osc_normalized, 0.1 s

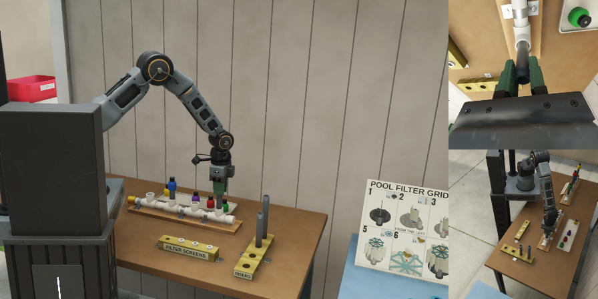R 232 -432 145, 0 -1 -100, 95 -32 0, 20. Base. Camera -1204 -368 774, 95 -5 -31, -4 -100 3

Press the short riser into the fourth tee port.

[0.000, 0.000, 0.000, 0.000, 0.000, 0.000, 0.36, 0.000, 0.000, 0.000]
